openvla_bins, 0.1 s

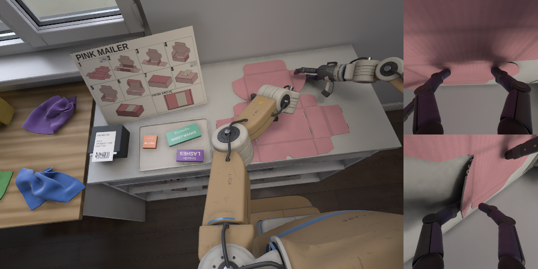R 406 -246 907, -53 -19 83, -81 -17 -56, 30, tips 0 -24 146, 0 23 147. L 259 -166 902, 0 -27 96, -99 13 4, 79, tips 0 48 146, 0 -48 146. Base. Camera 1559, -8 -40 -91

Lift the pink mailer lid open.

128 128 128 128 128 128 49 128 133 128 128 124 128 128 126 125 128 128 128 181 128 128 128 128 128 128 128 128 128
